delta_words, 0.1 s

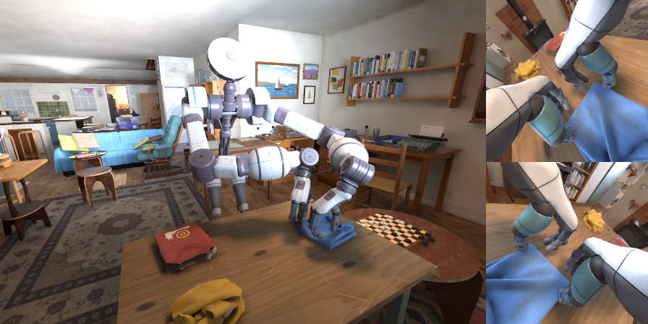R 237 474 814, 7 99 10, -56 12 -82, 43, tips 21 27 153, 30 90 154, 6 90 154. L 304 473 724, 12 99 4, 96 -13 23, 44, tips 21 -26 153, 30 -90 155, 6 -90 155. Base. Camera 1308, 0 27 96, 100 2 0

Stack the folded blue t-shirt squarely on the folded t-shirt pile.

R down 6 near 3 tipaway 0 open 1t500500500i500500500m500500500 L left 1 down 6 near 1 open 1t500500500i500500500m500500500 B500500500
